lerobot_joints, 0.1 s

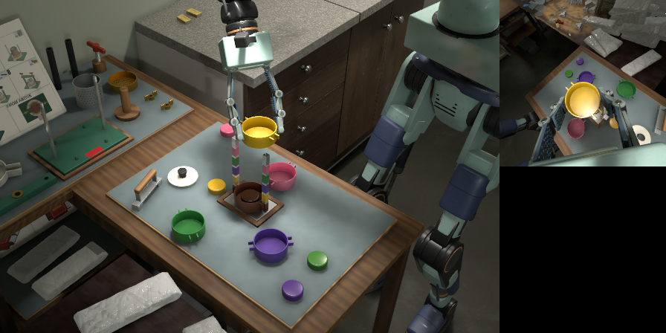R joints -15 73 -71 99 -84 -100 -146, 539 -103 227, 23 55 -80, 92 -40 -1, 70. Torso joints 397. Base. Camera 1164 635 955, -48 -59 -65, -78 63 0
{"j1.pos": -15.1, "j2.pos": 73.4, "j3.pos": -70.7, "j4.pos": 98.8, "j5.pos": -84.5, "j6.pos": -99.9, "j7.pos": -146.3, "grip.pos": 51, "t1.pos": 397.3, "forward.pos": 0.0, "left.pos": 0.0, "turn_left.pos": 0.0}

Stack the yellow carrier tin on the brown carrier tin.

{"j1.pos": -11.9, "j2.pos": 72.9, "j3.pos": -67.6, "j4.pos": 95.5, "j5.pos": -85.5, "j6.pos": -97.6, "j7.pos": -146.6, "grip.pos": 48, "t1.pos": 397.3, "forward.pos": 0.0, "left.pos": 0.1, "turn_left.pos": 0.0}
